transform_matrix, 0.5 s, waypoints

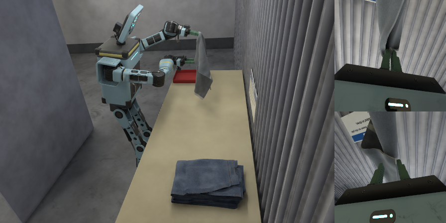R 551 65 404, 99 -16 1, 16 99 1, 36. L 595 62 613, 97 -4 -26, 5 100 2, 5. Base. Camera 782 -1735 1127, -22 81 -54, 97 20 -10
right matrix: 0.012 0.161 0.987 0.551 0.007 0.987 -0.161 0.065 -1.000 0.009 0.010 0.404; gripper: 0.036
left matrix: -0.257 0.048 0.965 0.595 0.028 0.999 -0.042 0.062 -0.966 0.016 -0.258 0.613; gripper: 0.005
base: 0.000 0.000 0.000

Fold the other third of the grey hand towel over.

left matrix: -0.257 0.048 0.965 0.595 0.027 0.999 -0.042 0.062 -0.966 0.016 -0.258 0.613; gripper: 0.007
